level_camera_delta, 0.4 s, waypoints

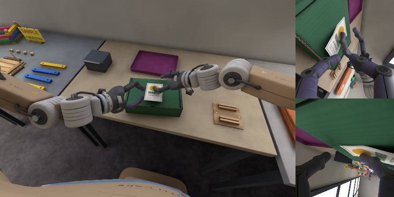R 54 431 425, -60 61 52, -53 18 -83, 52, tips 0 -34 146, 0 35 147. L -24 384 319, 66 43 61, 14 -87 47, 15, tips 0 16 146, 0 -16 147. Base. Head 13 52. Camera 526, 0 79 61, 100 0 0

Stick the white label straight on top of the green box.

R499506476501501498492t500500500i500492500 L414476500510521509499t500500500i500499500 B500500500
